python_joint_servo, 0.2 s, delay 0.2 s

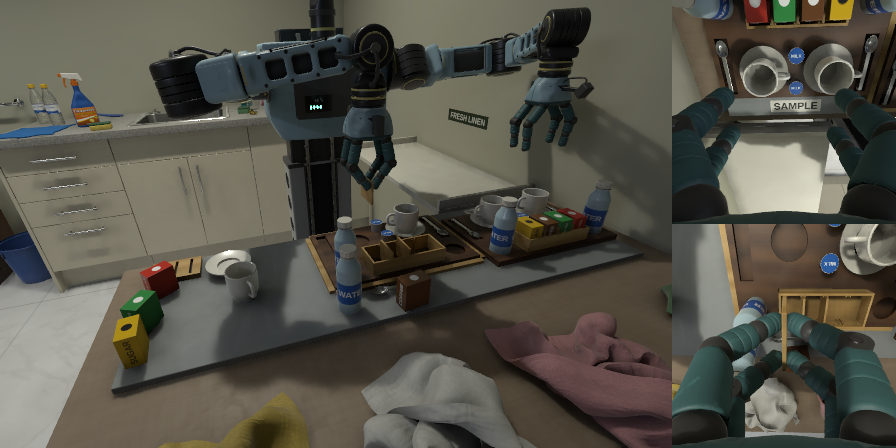R joints 90 23 -81 102 91 -99 -11, 419 -29 202, 0 -2 -100, 0 100 -2, 0, tips 19 -7 130, 19 8 130, -19 8 130, -19 -7 130. L joints 123 87 -111 115 -84 100 -65, 390 398 222, 0 0 -100, -5 -100 0, 79, tips 19 48 131, 19 -47 132, -19 -48 131, -19 48 131. Torso joints 684. Base. Camera 984 -259 420, -86 25 -45, 30 95 -4
right.servo_j([1.573, 0.401, -1.421, 1.789, 1.597, -1.733, -0.184])
right.gripper.move(0.000)
right.move_thumb(0.019, -0.007, 0.130)
right.move_index(0.019, 0.008, 0.130)
right.move_middle(-0.019, 0.008, 0.130)
right.move_ring(-0.019, -0.007, 0.130)
left.servo_j([2.145, 1.524, -1.931, 1.999, -1.465, 1.751, -1.139])
left.gripper.move(0.079)
left.move_thumb(0.019, 0.048, 0.131)
left.move_index(0.019, -0.047, 0.132)
left.move_middle(-0.019, -0.048, 0.131)
left.move_ring(-0.019, 0.048, 0.131)
torso.move(0.684)
base.move(0.000, 0.000, 0.000)

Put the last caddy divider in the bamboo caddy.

right.servo_j([1.511, 0.048, -1.540, 1.391, 1.487, -1.589, -0.233])
right.move_thumb(0.018, 0.001, 0.126)
right.move_index(0.019, -0.006, 0.124)
right.move_middle(-0.019, -0.005, 0.123)
right.move_ring(-0.018, 0.008, 0.122)
left.servo_j([2.151, 1.524, -1.937, 2.001, -1.464, 1.750, -1.136])
left.move_thumb(0.019, 0.048, 0.132)
left.move_index(0.019, -0.047, 0.131)
